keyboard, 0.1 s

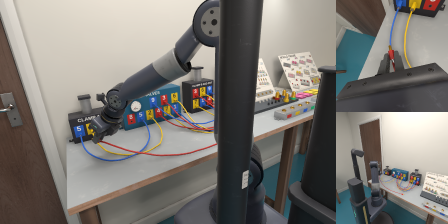R -284 307 636, -57 77 29, 46 1 89, 15. Base. Camera 398, -2 33 94, 100 7 0

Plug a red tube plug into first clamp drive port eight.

> a4 f2 w22 e7 x15
